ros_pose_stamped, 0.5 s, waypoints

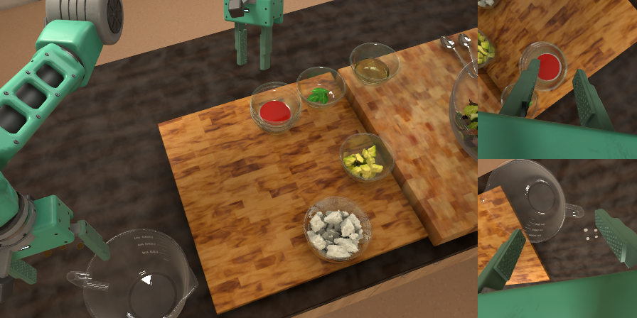R 422 -409 230, 11 9 -99, -7 -99 -10, 104. L 122 4 183, 48 -18 -86, -76 -57 -30, 48. Camera 693 -210 862, -48 14 -87, 34 94 -3
right_pose: {position: {x: 0.4223, y: -0.4087, z: 0.2305}, orientation: {x: -0.997, y: 0.036, z: -0.053, w: 0.049}}
right_gripper: {position: 0.1040}
left_pose: {position: {x: 0.1221, y: 0.0035, z: 0.1832}, orientation: {x: -0.847, y: 0.461, z: -0.262, w: 0.037}}
left_gripper: {position: 0.0475}

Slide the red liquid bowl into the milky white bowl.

right_pose: {position: {x: 0.4223, y: -0.4087, z: 0.2305}, orientation: {x: -0.997, y: 0.036, z: -0.054, w: 0.049}}
left_pose: {position: {x: 0.1247, y: 0.0047, z: 0.2032}, orientation: {x: -0.848, y: 0.460, z: -0.259, w: 0.038}}
left_gripper: {position: 0.0696}
